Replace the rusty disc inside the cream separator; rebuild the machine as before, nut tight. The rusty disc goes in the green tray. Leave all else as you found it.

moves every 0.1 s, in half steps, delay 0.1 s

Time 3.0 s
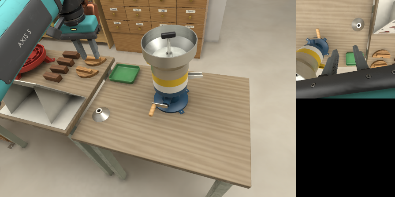C551 R447590373500600500400500507034

R628478554500482500500
R626478553500484500500
R621480550500486498500
R609482547500488498500
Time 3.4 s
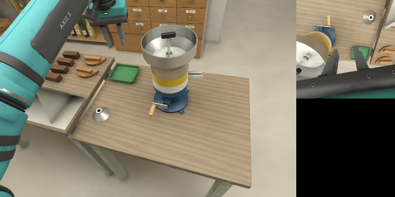C551 R466587381499600500400499498034

R585486537500490498500
R557490527
R529494514
hold
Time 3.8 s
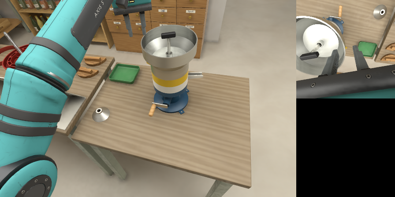C551 R481585388500600500400500493034

hold
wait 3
R496496498
R494494496
hold
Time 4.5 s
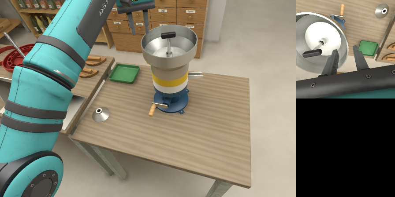C551 R481585388500600500400500493034

hold
hold
hold
R498508500
R496522498500498500500
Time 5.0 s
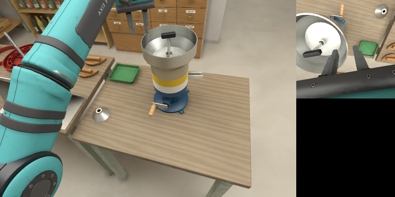C551 R481585388500600500400500493034

R496546498
R494564498
R494574498
R494574498
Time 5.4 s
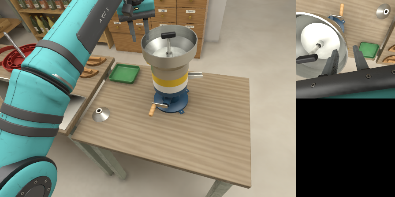C551 R481594388500600500400500492034

R496560498
R496544498
R498524498
hold
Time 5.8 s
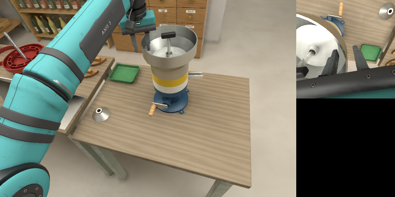C551 R480604388500600500400500492034

R498500498
hold
hold
R498496498500500500466
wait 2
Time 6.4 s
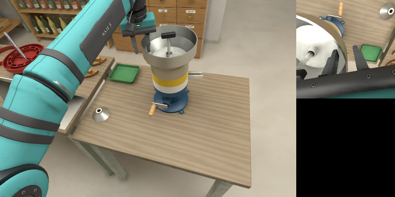C551 R480604388500600500400500492019

hold
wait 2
R498490500
R498478500
R498454496
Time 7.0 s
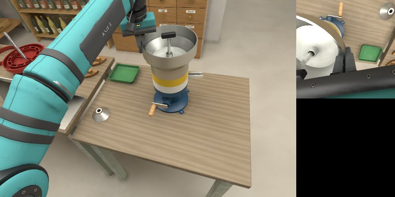C551 R480603388499600500400499492003

R499426486
R499410462
R502414426
R503436394
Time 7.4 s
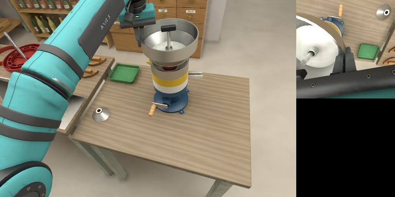C551 R480593385499600500400499492003

R503464370
R501494364
R501520364
R501540370
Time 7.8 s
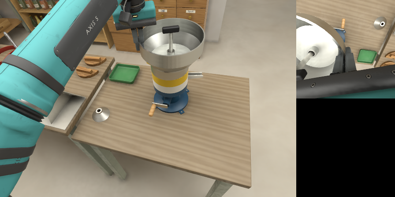C551 R481588364498600500400498492003

R500558376
R501576388
R502594402
R505608420
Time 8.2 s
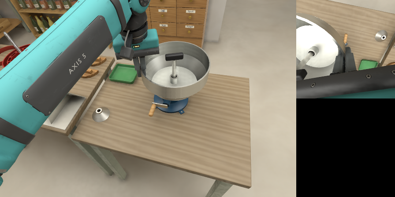C551 R482601342498600500400498492003

R505618438
R506626456
R505630470
R504634482
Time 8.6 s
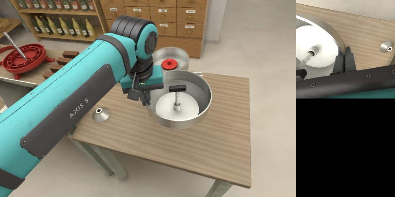C551 R483620334498600500400498491003

R503634490
R502634496
R502634498
R500626500
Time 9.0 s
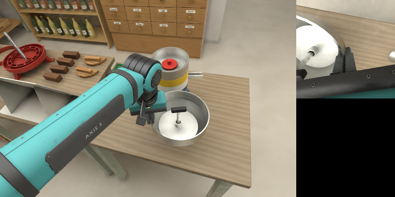C551 R484644333499600500400499491003

R500614500
R498590498
R498564498
R498536498
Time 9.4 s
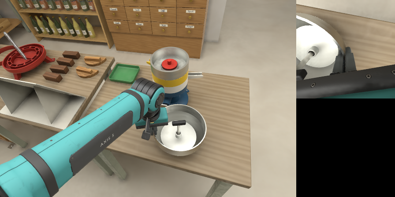C551 R484665333499600500400499492003

hold
hold
hold
R498500500500500500532
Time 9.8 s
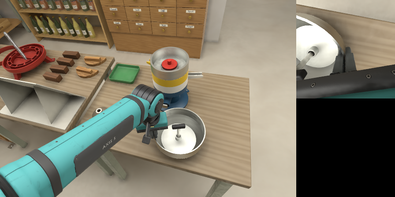C551 R484666333500600500400500492003

R498498500
hold
hold
hold
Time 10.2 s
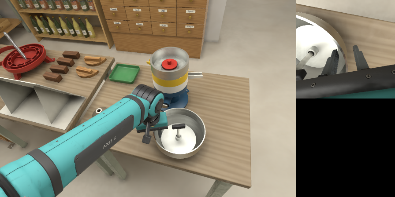C551 R484666333500600500400500492035

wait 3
R500482498
R500464498
R500430498
R500400500
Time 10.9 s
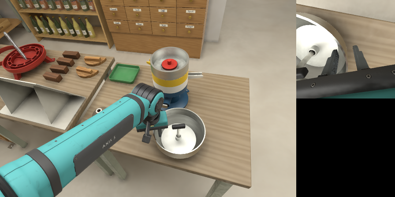C551 R484662333500600500400500492035

R507376509
R514364519500502500497
R527366534
R538370549500504500500
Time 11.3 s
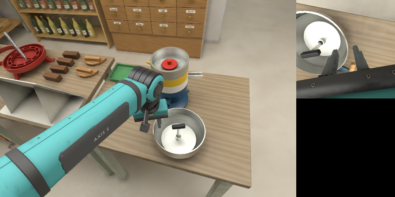C551 R486643335500600500400500492032

R549382562500512500500
R559392575500522500500
R565402584500530500500
R568410591500534500500
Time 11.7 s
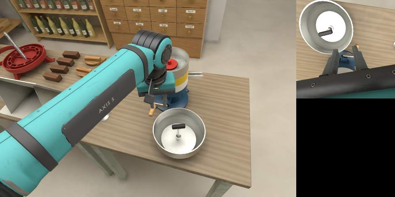C551 R494623346500600500400500500032

R570418596500536500500
R574428601500536500500
R578446607500536500500
R579466612500536500500
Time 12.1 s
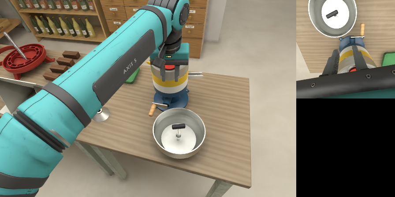C551 R506610362499600500402499520032

R577502607500534500500
R569536594499532498500
R548566564499522498500
R527580535499514498500
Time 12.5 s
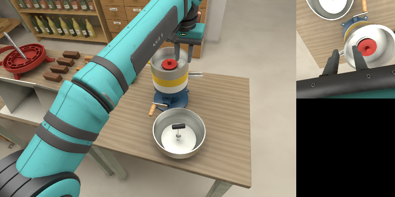C551 R519611379499600500408500539032

R507568512502506499500
R501550502
R498528501
hold
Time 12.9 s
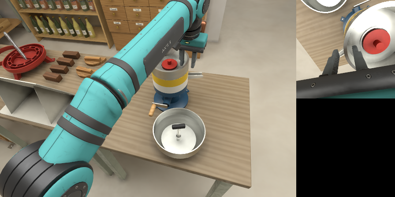C551 R521622382500600500410500543032

R497502499
hold
hold
hold
R499496498500500500469
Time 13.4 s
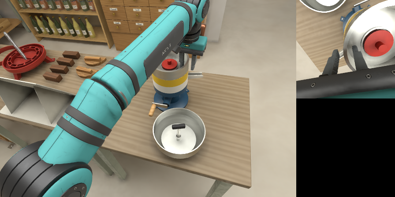C551 R521623382500600500410500543032

hold
hold
hold
R497490499
R497478499
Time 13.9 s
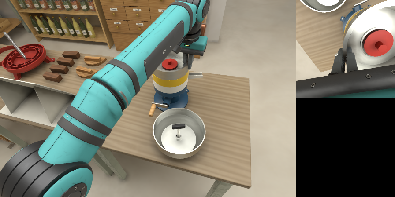C551 R522623382500600500410500543007

R498454496
R504426494
R525412482
R556414465
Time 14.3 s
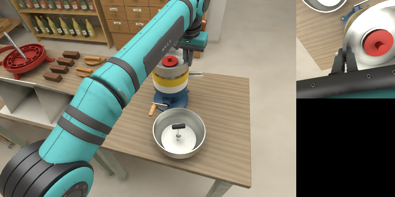C551 R522616382500600500410500543007

R585438447
R602466434
R607496427
R606524426
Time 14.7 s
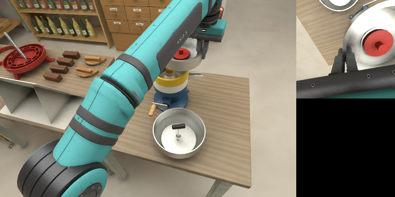C551 R536607373500600500410500543007

R602548430
R594568438
R583586445
R572600455
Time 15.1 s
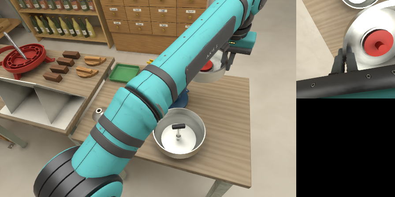C551 R556618361500600500410500543007

R557612466
R544620477
R530626488
R519630493
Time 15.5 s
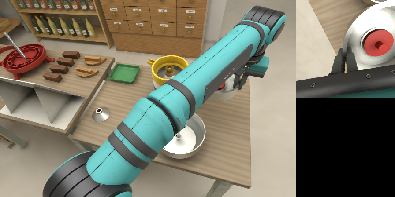C551 R564635357500600500410500543007

R511632499
R504634503
R499626503
R496612502
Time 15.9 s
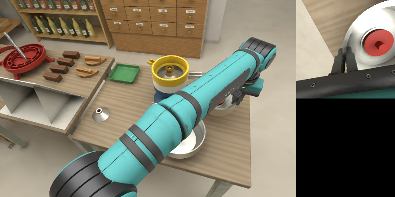C551 R566659357500600500410500543007

R497588499
R497560499
R497536499
hold
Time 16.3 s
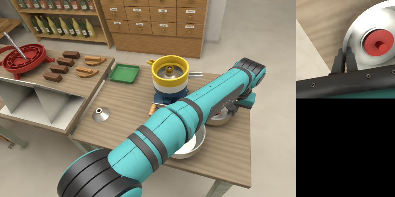C551 R566674357500600500410500543007

hold
hold
R497500499500500500526
R499498498
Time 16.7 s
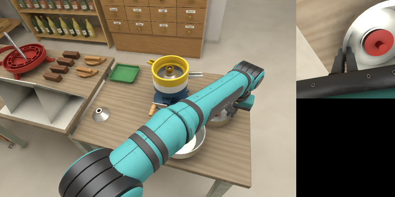C551 R566675357500600500410500543008

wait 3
R497496499
hold
hold
R497482499
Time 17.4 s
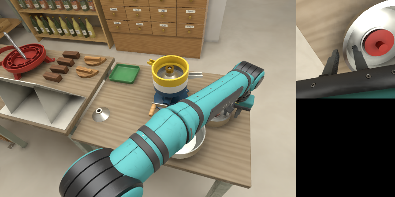C551 R566675357500600500410500543033

R497464499500502500500
R496432500500508500500
R494404501500514500500
R485386505500526500500
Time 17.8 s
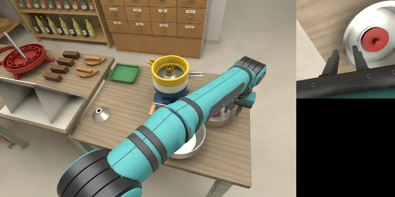C551 R566667357500600500411500546033

R475382513500536500518
R464390518500544500500
R457398523500546500500
R453406525500548500500
